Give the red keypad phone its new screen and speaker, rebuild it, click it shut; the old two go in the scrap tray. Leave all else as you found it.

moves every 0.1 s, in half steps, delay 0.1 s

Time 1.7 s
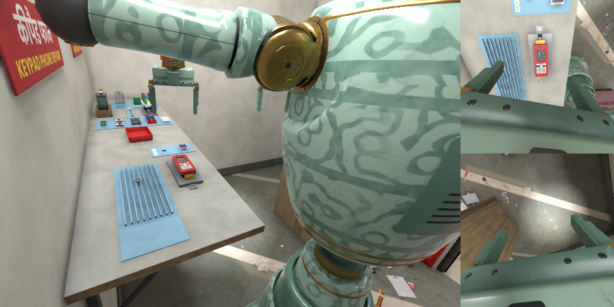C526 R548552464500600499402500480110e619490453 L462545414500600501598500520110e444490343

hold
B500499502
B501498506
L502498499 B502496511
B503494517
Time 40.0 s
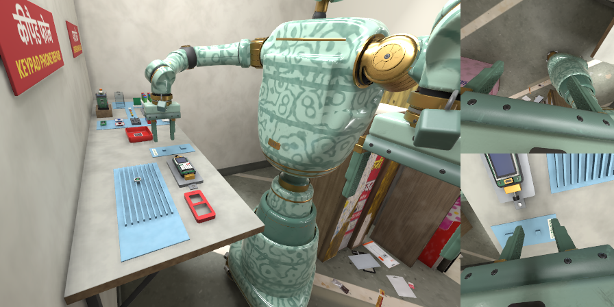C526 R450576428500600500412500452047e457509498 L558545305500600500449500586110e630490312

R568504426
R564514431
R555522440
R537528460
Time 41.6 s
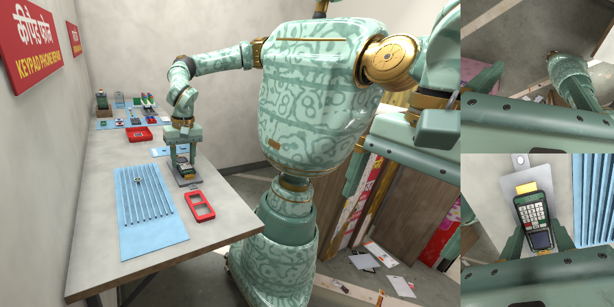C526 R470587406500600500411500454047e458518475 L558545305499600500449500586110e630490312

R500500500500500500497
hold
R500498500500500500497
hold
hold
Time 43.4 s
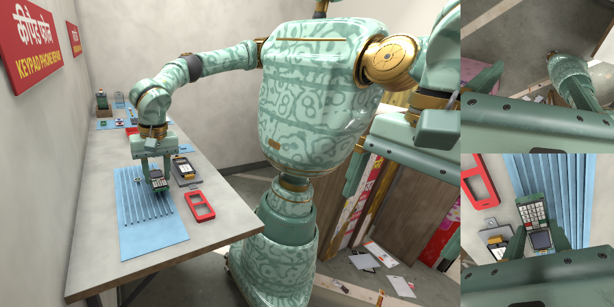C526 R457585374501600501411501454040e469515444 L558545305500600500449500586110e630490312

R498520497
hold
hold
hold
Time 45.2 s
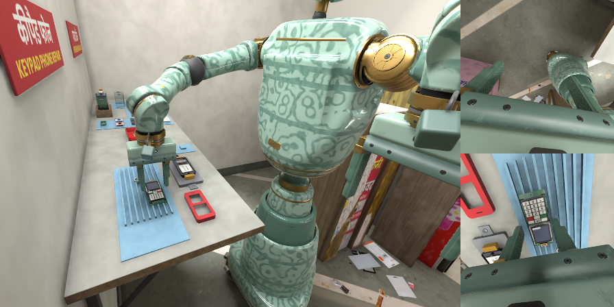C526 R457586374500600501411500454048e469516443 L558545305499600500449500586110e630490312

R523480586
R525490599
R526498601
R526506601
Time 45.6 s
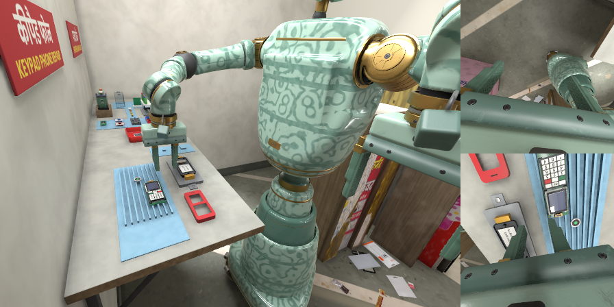C526 R461581391500600500411500454038e460514462 L558545305499600500449500586110e630490312

R526512592
R518518566
R510522538
R506514518
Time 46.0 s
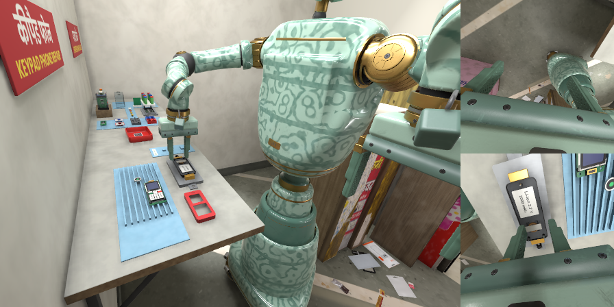C526 R466583410500600500411500454038e457515480 L558545305499600500449500586110e630490312

hold
hold
R500500500
R500502500
R500510500
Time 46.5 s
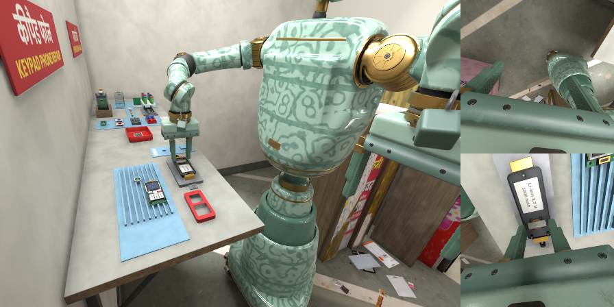C526 R467585412500600501411501454038e457516482 L558545305499600500449500586110e630490312

R501518502
R501514502
hold
R500502500500500500492
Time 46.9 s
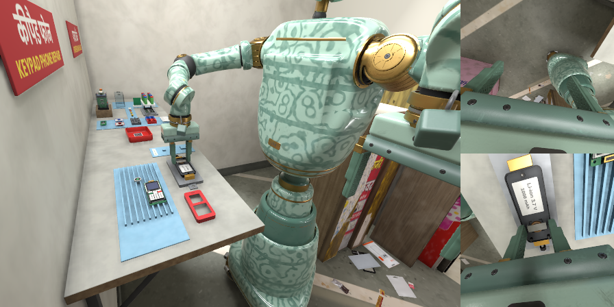C526 R467587412500600501411501454038e457517482 L558545305499600500449500586110e630490312

hold
R500502500498500501492
hold
R500502500500500500492
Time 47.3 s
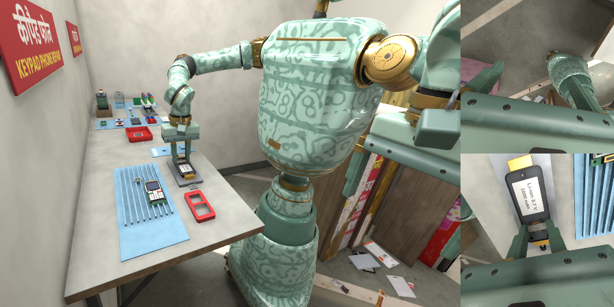C526 R467587412500600500411500454031e457518482 L558545305499600500449500586110e630490312

hold
hold
R500494500
R500484500
R500474500
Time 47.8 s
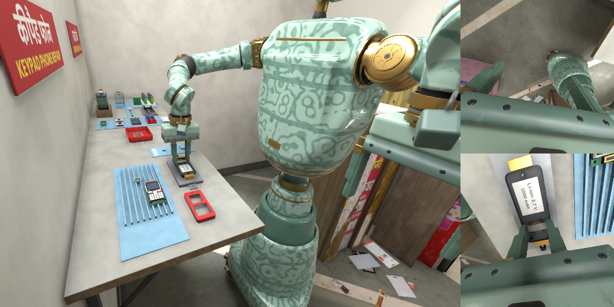C526 R467587412500600501411501454031e457517482 L558545305500600500449500586110e630490312

R500474504
R490480522
R478484545
R468490572
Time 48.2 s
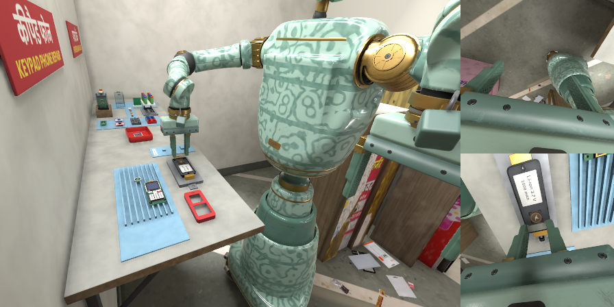C526 R465582415500600500411500454031e456514484 L558545305499600500449500586110e630490312

R462498589
R460514590
R465526578
R478534550
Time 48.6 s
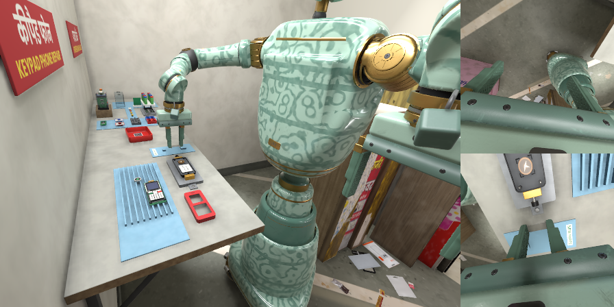C526 R457583434500600500411500454031e458512502 L558545305499600500449500586110e630490312

R490534522
R497522506
R499506503
hold
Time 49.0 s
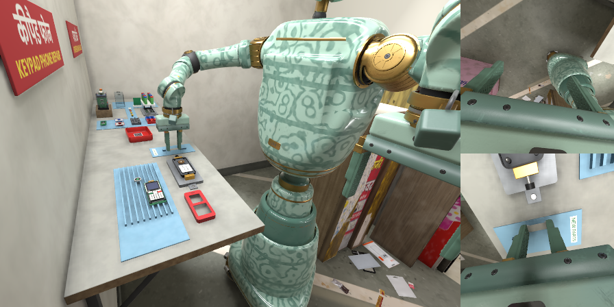C526 R454589439500600500411500454031e459514507 L558545305499600500449500586110e630490312

hold
R500504504
R500508507
R500510507
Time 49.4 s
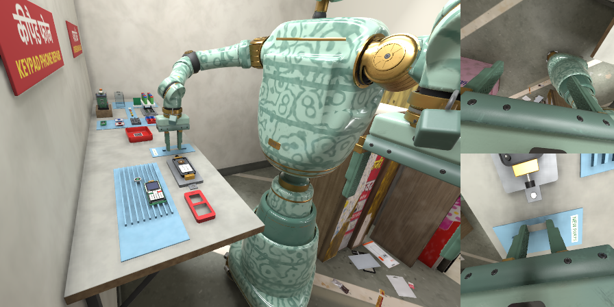C526 R454590439500600500411500454031e460514508 L558545305499600500449500586110e630490312

R500510504
R501510502
R502506499
hold
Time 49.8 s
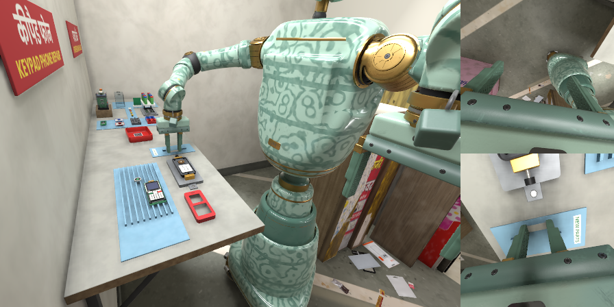C526 R454592440500600500411500454031e460515508 L558545305499600500449500586110e630490312

R500502500
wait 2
R500502500500500500510
R500502500500500500507
hold
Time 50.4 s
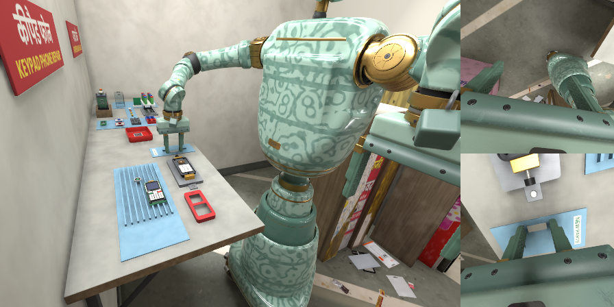C526 R454592440500600501411500454040e460515508 L558545305499600500449500586110e630490312

hold
R501494502
R501484502
R502474496
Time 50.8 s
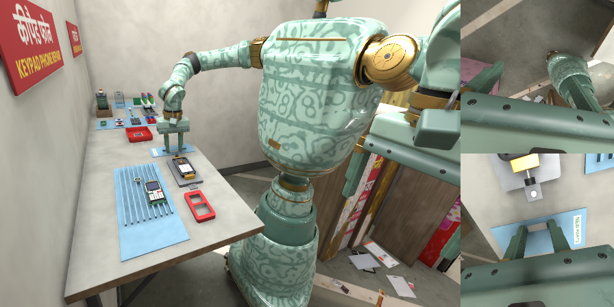C526 R454592440500600501411500454038e460515508 L558545305499600500449500586110e630490312

R504464491
R513462474500498500500
R523466452
R530476432500498500485
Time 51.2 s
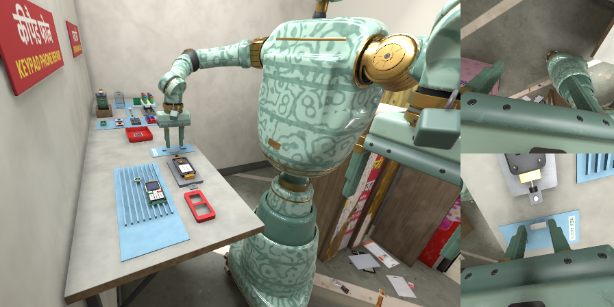C526 R456584436500600500412500453038e459512507 L558545305499600500449500586110e630490312

R534490423500496500500
R534500423
R534504427500498500500e498520429
R529508442
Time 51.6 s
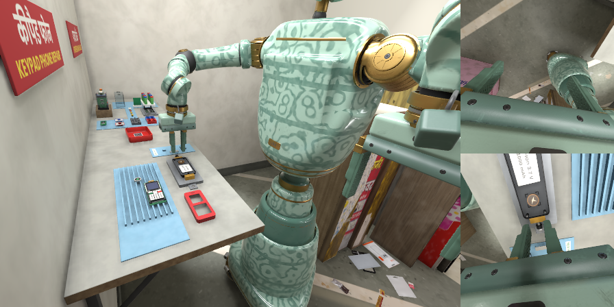C526 R463582419500600501412501452023e456513491 L558545305500600500449500586110e630490312

R518514464497498499500
R509514483
hold
R500500500500500500500
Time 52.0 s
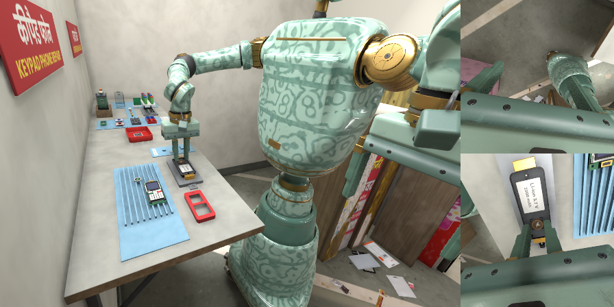C526 R467585412501600500413501451023e457517482 L558545305500600500449500586110e630490312

hold
hold
R500510500
R500518500
R501514502
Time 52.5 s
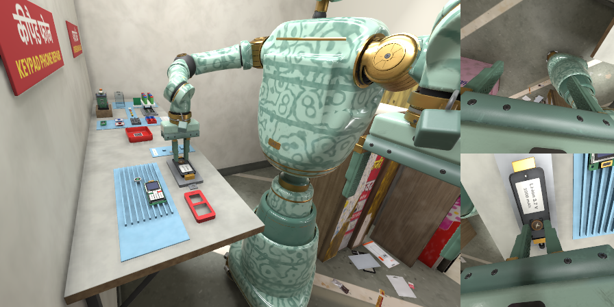C526 R467586412501600500413501451023e457517482 L558545305499600500449500586110e630490312

hold
hold
R500498500500500500497
R500498500500500500496
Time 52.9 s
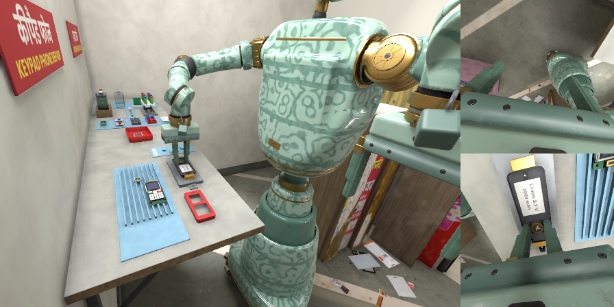C526 R467588412501600500413501451023e457518482 L558545305499600500449500586110e630490312

R501498502500500500497
hold
R500500500
hold
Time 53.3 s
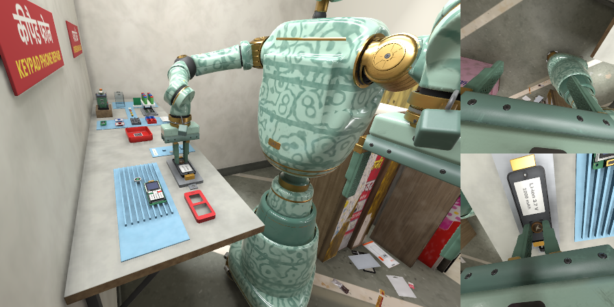C526 R467588412501600500413501451018e457518482 L558545305499600500449500586110e630490312

hold
hold
R501484502
R499468503
R487460514
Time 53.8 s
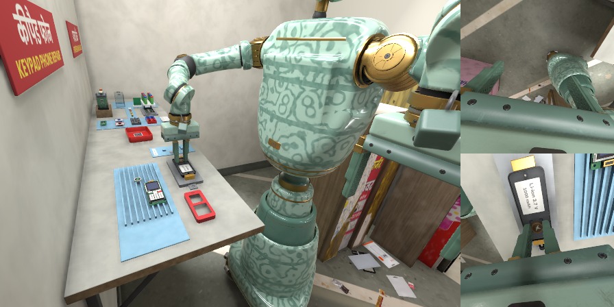C526 R467585412501600500413501451018e457517482 L558545305500600500449500586110e630490312

R470458532
R450468553
R432482570
R425494578
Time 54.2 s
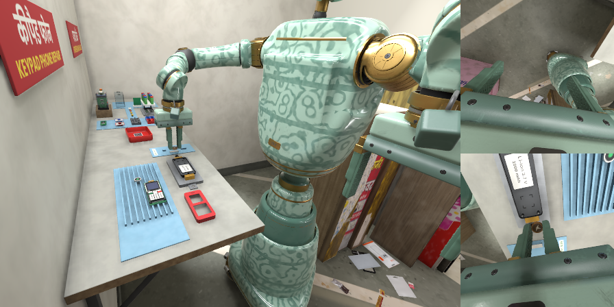C526 R458578420501600500413501451018e456512490 L558545305499600500449500586110e630490312

R423498579
R423498579
R423498579
R422500578
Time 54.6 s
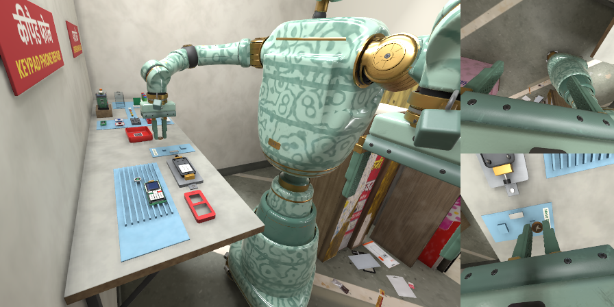C526 R441577438501600500413501451018e458508505 L558545305499600500449500586110e630490312

R422500578
R423500579
R425500578
R428508575
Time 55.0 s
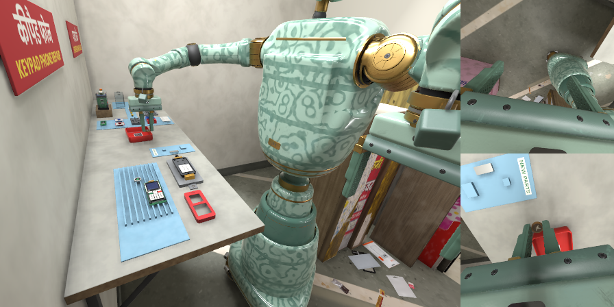C526 R423578456501600500413501451018e461506514 L558545305499600500449500586110e630490312

R434520566
R455530547
R479532524
R492520507
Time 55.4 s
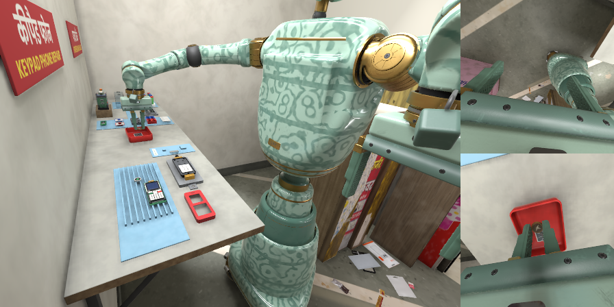C526 R411583468501600500413501451018e461508516 L558545305499600500449500586110e630490312

hold
hold
hold
R502518499500500500491
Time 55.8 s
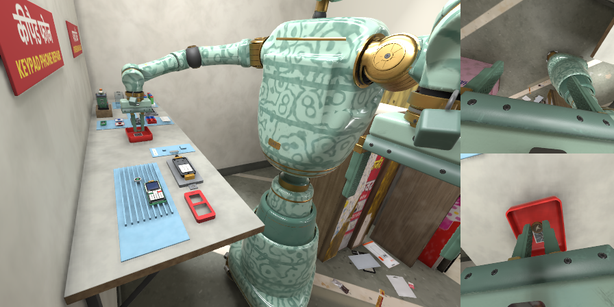C526 R411584468501600500413501451018e461509515 L558545305499600500449500586110e630490312

R502536499
R503536501
R503526501500500500510
R500514500500500500506
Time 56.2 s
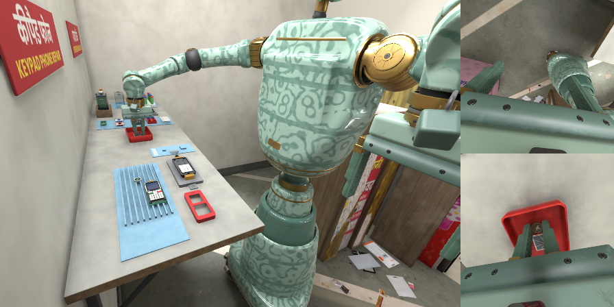C526 R411591468501600500413501451018e461512514 L558545305500600500449500586110e630490312

R500504500
hold
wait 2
R500470500
R502442496
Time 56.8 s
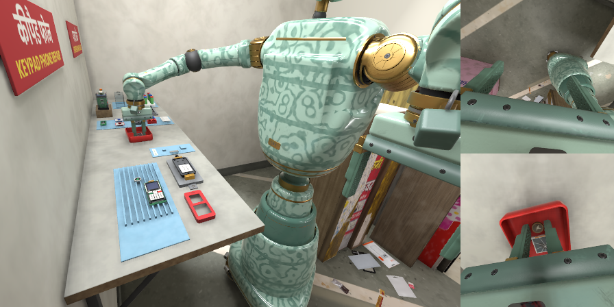C526 R411592468501600500413501451024e461512513 L558545305499600500449500586110e630490312

R509440476
R519454449500500500506
R527472424
R533486409
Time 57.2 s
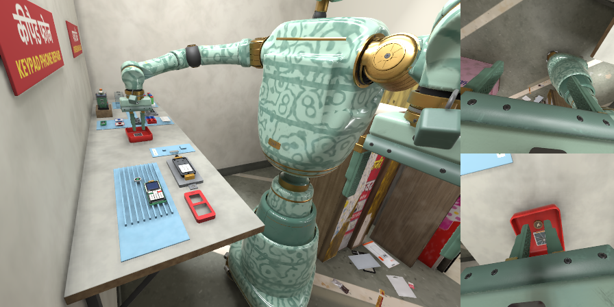C526 R413581462501600500413501451030e460508513 L558545305499600500449500586110e630490312

R534494404
R534498404
R534500404
R533498402
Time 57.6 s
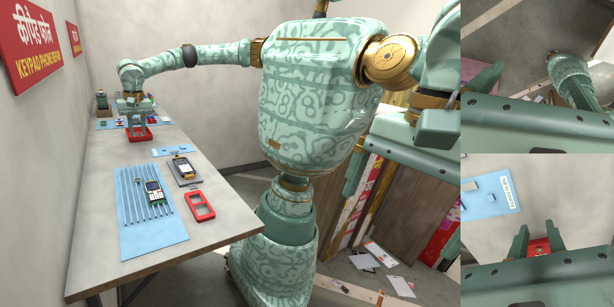C526 R420579442501600501413501451030e457508501 L558545305500600500449500586110e630490312

R534498404
R536500403
R536500403
R534500404
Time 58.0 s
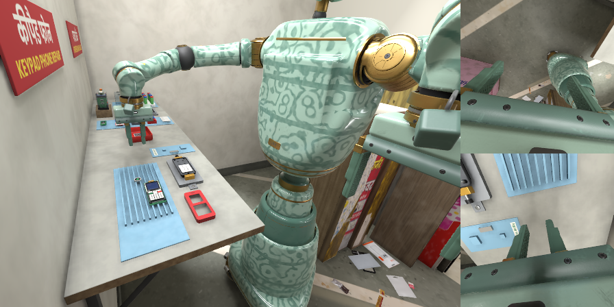C526 R428579420501600501413501451030e455509484 L558545305500600500449500586110e630490312

R534500404499500503500
R533504406
R531518415
R527532427
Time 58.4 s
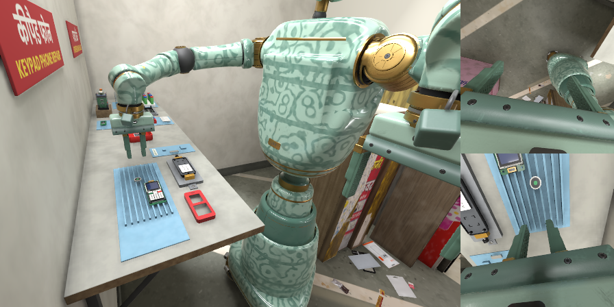C526 R436580398500600501413501451030e458510465 L558545305500600500449500586110e630490312

R515538454
R508536482
R502520496
R500506500
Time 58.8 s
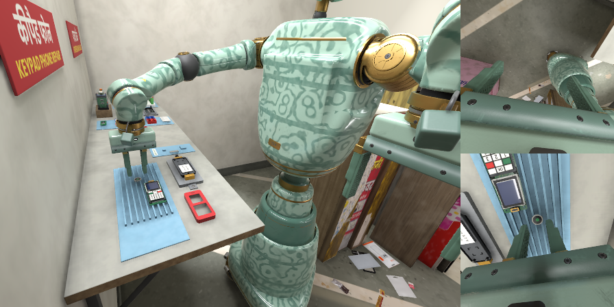C526 R440587387500600501413501451030e464515453 L558545305500600500449500586110e630490312

hold
hold
R502504496
R504508491
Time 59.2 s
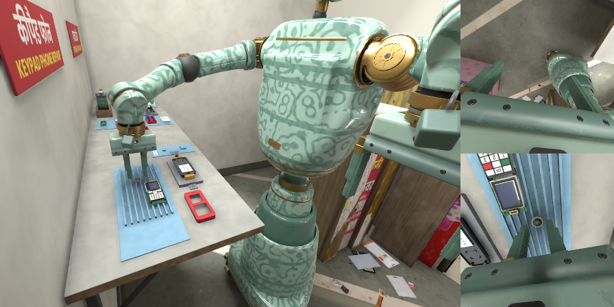C526 R440588387500600501413500451030e464516452 L558545305499600500449500586110e630490312

R502508492
R501508497
hold
hold
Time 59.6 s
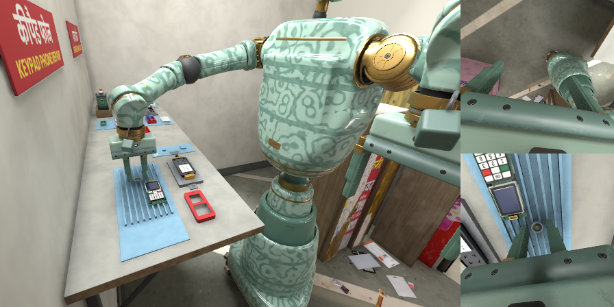C526 R440590385500600500413500451030e465517450 L558545305499600500449500586110e630490312

R500498500500500500497
R500498500500500500496
hold
R501500502500500500497
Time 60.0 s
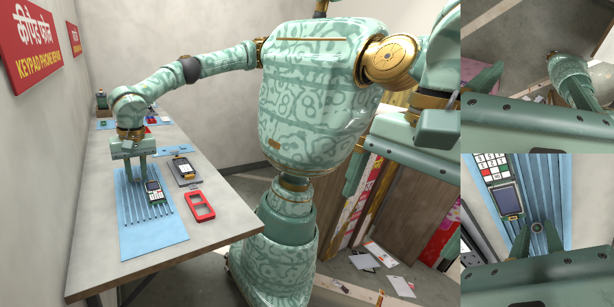C526 R440590385500600501413500451026e466517450 L558545305499600500449500586110e630490312

hold
R501500502500500500497
hold
R500498500500500500497
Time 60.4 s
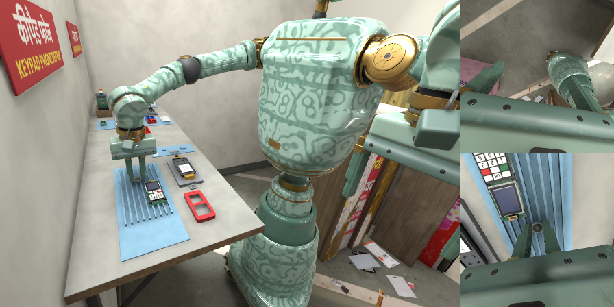C526 R440591385500600501413500451020e465517450 L558545305499600500449500586110e630490312

hold
hold
R501500502500500500497
hold
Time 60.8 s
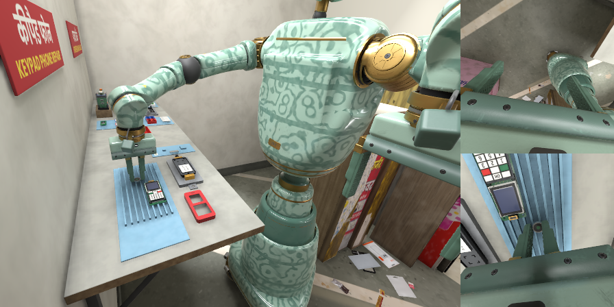C526 R440590385500600501413501451017e466517450 L558545305499600500449500586110e630490312

R500500500500500500497
R500500500
hold
hold
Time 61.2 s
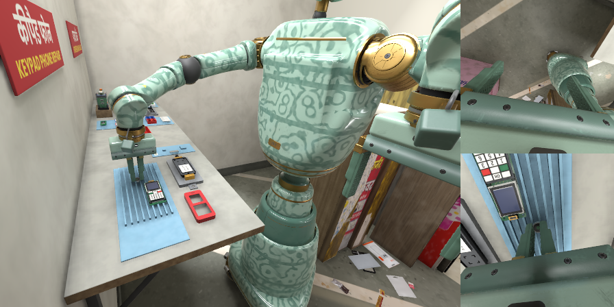C526 R440590385500600501413501451011e466517450 L558545305499600500449500586110e630490312

R501500502500500500517
hold
hold
hold
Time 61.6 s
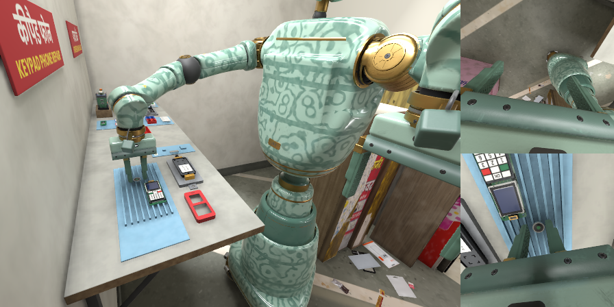C526 R440591385500600501413501451028e465517450 L558545305499600500449500586110e630490312

R500500500
R498502501
hold
hold
R501500502500500500497
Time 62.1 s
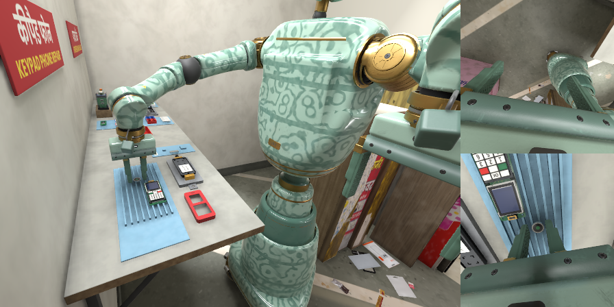C526 R440591386500600501413501451028e466517450 L558545305499600500449500586110e630490312

R501500502500500500496
R500500500500500500497
hold
R500498500500500500497
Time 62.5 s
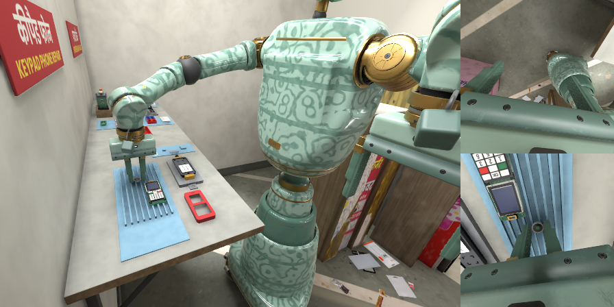C526 R440591386500600501413501451022e466517450 L558545305499600500449500586110e630490312

hold
R501498502498500501497
hold
hold
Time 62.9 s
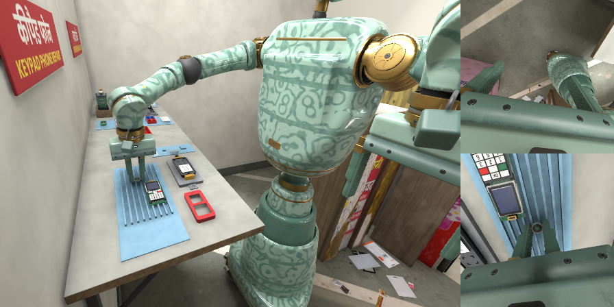C526 R440591386500600500413500451019e465517450 L558545305499600500449500586110e630490312

R500500500
hold
hold
hold
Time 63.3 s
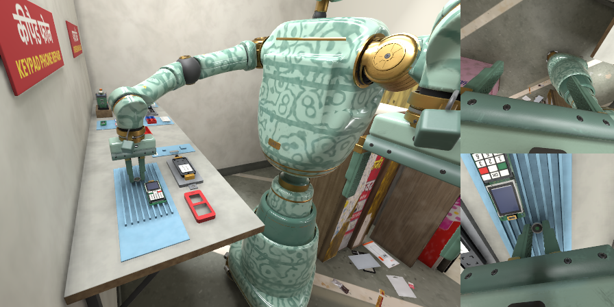C526 R440591386500600500413500451018e465517451 L558545305499600500449500586110e630490312

R501492502
R503484501
R507470508
R516460516
R535464535e474486555
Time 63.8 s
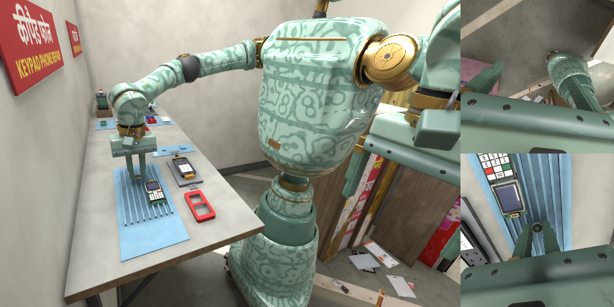C526 R441588386500600500413500451018e464515452 L558545305499600500449500586110e630490312

R556472556e472492574
R567484567e476496581
R574496571
R575506572
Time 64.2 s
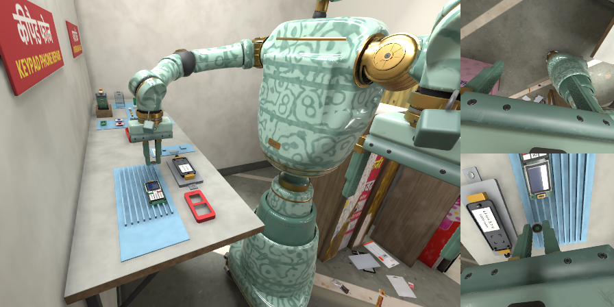C526 R451581397499600499413499451018e458513468 L558545305499600500449500586110e630490312

R569510566
R549516548
R529522530
R514516513
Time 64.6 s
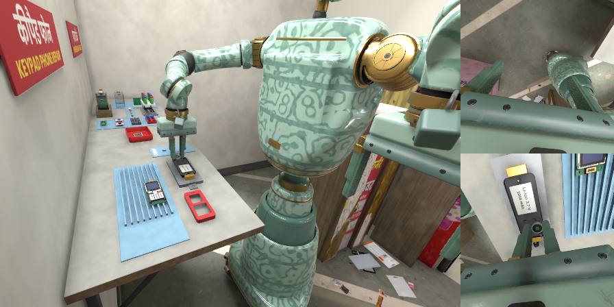C526 R465583410499600499413499451018e456514481 L558545305499600500449500586110e630490312

hold
R501500502501500497500
hold
hold
